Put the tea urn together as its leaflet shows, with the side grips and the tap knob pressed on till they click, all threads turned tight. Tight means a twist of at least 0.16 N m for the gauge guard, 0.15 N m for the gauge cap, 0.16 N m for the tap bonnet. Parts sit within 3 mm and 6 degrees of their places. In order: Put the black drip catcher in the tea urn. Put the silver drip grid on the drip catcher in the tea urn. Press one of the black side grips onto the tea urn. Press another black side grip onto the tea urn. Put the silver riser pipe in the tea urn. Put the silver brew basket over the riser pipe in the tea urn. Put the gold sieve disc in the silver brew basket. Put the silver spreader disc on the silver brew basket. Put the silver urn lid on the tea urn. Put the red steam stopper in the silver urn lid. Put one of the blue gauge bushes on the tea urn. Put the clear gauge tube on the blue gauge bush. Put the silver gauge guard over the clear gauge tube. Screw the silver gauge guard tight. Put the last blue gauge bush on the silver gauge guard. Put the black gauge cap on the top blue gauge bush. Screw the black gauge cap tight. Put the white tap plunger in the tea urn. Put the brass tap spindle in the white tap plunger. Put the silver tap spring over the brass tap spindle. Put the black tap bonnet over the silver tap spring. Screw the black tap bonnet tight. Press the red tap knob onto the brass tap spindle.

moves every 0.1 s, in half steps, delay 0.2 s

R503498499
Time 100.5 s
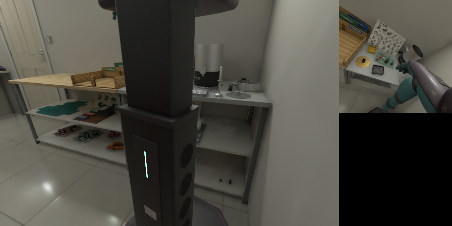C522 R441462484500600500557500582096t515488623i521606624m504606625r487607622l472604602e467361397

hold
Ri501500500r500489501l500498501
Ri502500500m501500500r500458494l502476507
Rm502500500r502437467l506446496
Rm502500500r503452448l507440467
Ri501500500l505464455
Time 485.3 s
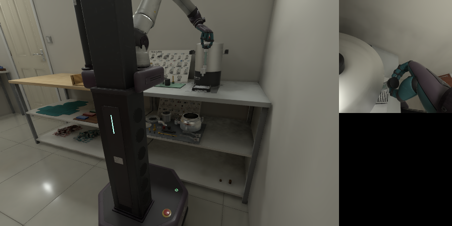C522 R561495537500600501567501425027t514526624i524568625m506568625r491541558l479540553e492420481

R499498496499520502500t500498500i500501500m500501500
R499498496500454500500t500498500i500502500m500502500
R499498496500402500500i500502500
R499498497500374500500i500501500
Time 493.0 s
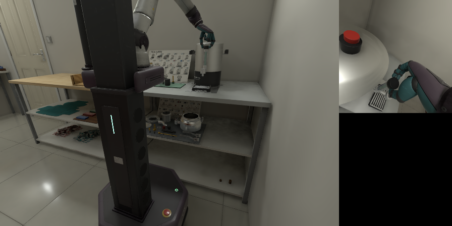C522 R561496536499600500596501473032t514523624i523570625m506570625r490540561l478540555e488414471

R501496498501468496500t502515497i500493499m500494498r500501500l501500500
R500498500501534498500t502518495i499491498m499492497r500500497
R500498500502586501500r500500497l501500497
R501498498500620500500i499491498m500492498r500500497l500500498e518532582
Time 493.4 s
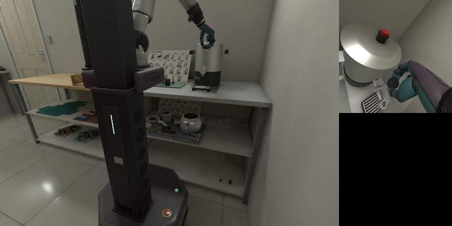C522 R561496536500600500596500527028t515526624i523569625m506568624r490540564l479539558e486410460

R501496498500636500500m500493498r500500497l500500498
R501496498498642499500l500501498
R499496497498644499500t502516496i499493498m500494498r500501497l500501498
R499496497498646499500t502515497i499494499l500501498
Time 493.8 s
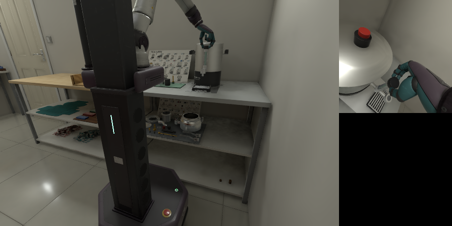C522 R561496536499600501596501473026t514527624i524568625m506567624r490540560l479539555e488414471

R499496497498638499500t502511498i499496499m500496499
R499496497498596499500t501504499i500498500m500499500r500499501l500500501
R499498497497542501500t500499500i500501500m500501500
R499498496500472500500t500497500i500502500m500502500e494482481
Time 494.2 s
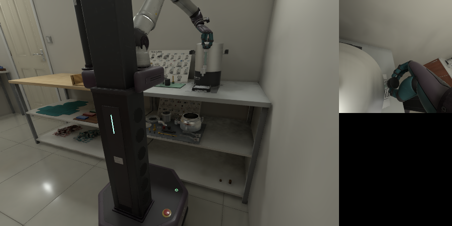C522 R561496537500600501547501412027t514526624i524568625m506568625r491541557l479540552e495426488

R499498496500416500500
R498498495500380500500
R497498497500362500500
R496498499500356500500
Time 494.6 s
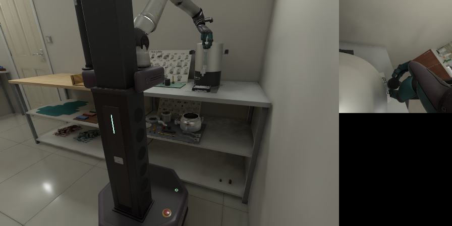C522 R562496536500600501546500411032t514523624i524570625m506570625r491540559l478540554e496427488

R498498499501356498500
R497498497501358498500
R497498497501366496500t501503500i500498500m500498500r499500507l501499506e488464401
R499496497501404496500t502506499m500499500
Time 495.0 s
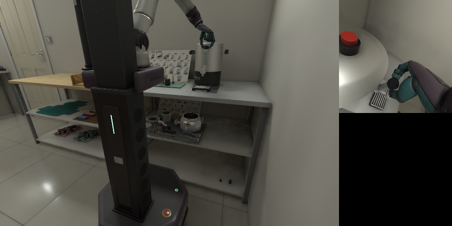C522 R561496536499600500595501469033t514522624i524570625m506570625r491540559l478540554e488415472

R501496498501454496500t502512498i499495499m500496499r500501503l500500502
R498498499501520498500t501517496i499492498m500493498r500500497l500500497
R498498499502576501500t501517496i499491498r500500497l501500497
R500498500502616501500i499491498m500493498r500500497l501501498
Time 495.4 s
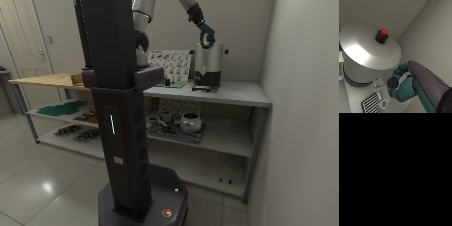C522 R561496536500600500596500527029t515525624i524569625m506569625r490540565l479539559e487410460

R501498498500634500500t502514496i499492498r500500497l501501498
R501498498498642499500t502512497i499494499m500494499l500500498
R501498498498644499500t502510498i499495499m500496499r500501497l500500498e546572611
R499498497498646499500t502510498i500496499m500497499l500500498
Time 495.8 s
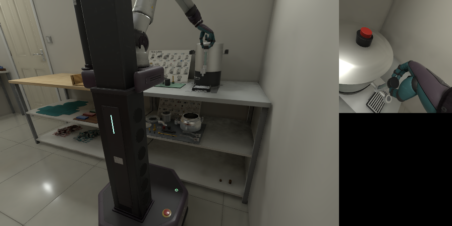C522 R561496536499600501597501477027t514526624i524568625m506568625r490540561l479540555e488413470

R499498497498642499500t502508498i500497499m500498499r500501498l500501498
R499498497497608501500t502506499i500498500r500501499
R499498497497564501500t503506499m500499500r500502500l500501500
Rt503507499m500498500
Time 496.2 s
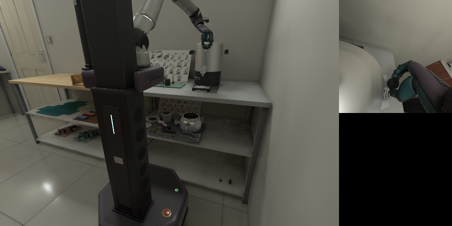C522 R561496537500600501550501414028t513525624i524568625m506568625r490541558l479540552e495425487

Rt503506499
Rt502505499r499500501
Rt501504499i499498499m500499499r500499501l500499501
Rt501502500i500499500m500499500
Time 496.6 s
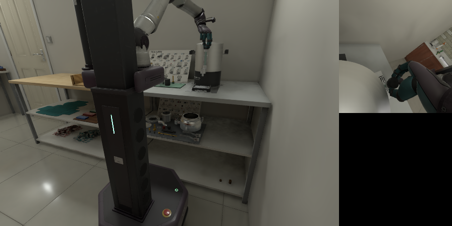C522 R561495537500600500525500403028t515525624i524569626m506568625r490543558l478541552e499432493

R499498497502496501500t500501500i501500500m500500501r500500499l500501500
R499498497502476501500t500499500i500502500m500502500r500501499l500501499
R499498496500436500500t500497500i500504500m500504500
R499500496501396498500e456430432
R499498497501372498500
